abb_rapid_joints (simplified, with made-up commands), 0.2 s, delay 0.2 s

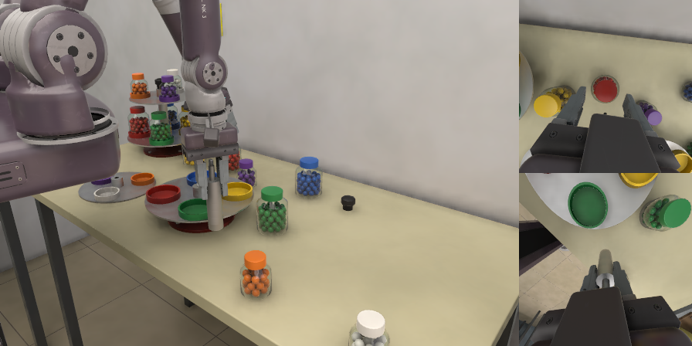R joints -11 21 34 125 14 0 -79, 301 -141 152, 1 0 -100, 97 -24 1, 29. L joints 8 43 29 81 -1 6 2, 560 262 131, 35 5 -93, 15 -99 0, 70. Torso joints 832. Base. Camera -46 -817 493, 52 77 -38, 83 -56 -2
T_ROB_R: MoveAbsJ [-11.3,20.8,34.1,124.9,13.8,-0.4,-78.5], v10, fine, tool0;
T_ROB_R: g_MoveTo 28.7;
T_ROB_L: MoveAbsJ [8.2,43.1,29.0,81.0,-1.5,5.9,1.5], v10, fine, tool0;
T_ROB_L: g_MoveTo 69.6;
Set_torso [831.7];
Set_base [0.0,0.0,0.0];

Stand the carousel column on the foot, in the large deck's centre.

T_ROB_R: MoveAbsJ [-19.0,27.4,19.7,129.7,0.6,2.7,-75.6], v300, fine, tool0;
T_ROB_R: g_MoveTo 18.6;
T_ROB_L: MoveAbsJ [8.2,43.2,29.0,80.9,-1.3,5.9,1.4], v10, fine, tool0;
Set_base [-0.2,0.0,0.0];
